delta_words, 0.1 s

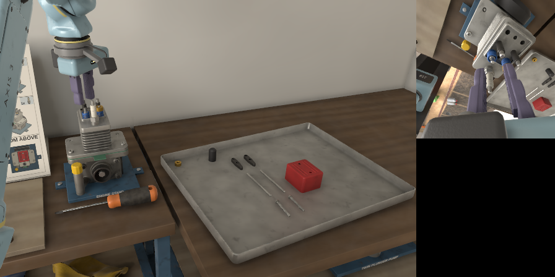R -244 301 709, 0 100 0, 40 0 92, 22. Base. Camera 507, 1 48 88, 100 -3 0

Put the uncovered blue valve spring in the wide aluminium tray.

R down 2 away 1 tipaway 0
